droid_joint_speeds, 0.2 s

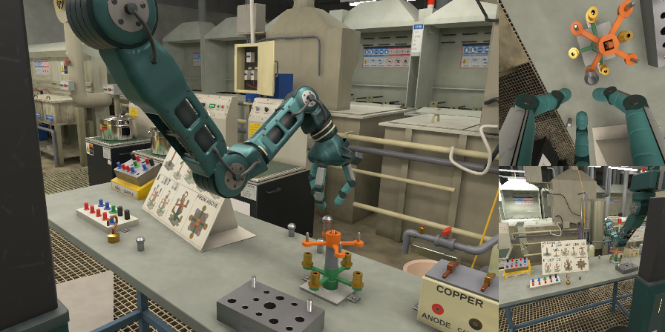R joints 3 30 95 -27 -94 -146, 561 -79 186, 0 -1 -100, -69 73 0, 37, tips 0 -27 153, 23 14 152, -23 13 153. Torso joints 795. Base. Camera -225 -583 491, 70 68 -24, 70 -71 1

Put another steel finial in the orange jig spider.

[-0.27, 0.35, -0.87, -0.13, 0.35, 0.45, 0.75, 0.000, 0.000, 0.000, 0.000, 0.000, 0.000, 0.000, 0.000, 0.000, 0.000, 0.000, 0.000, 0.00]
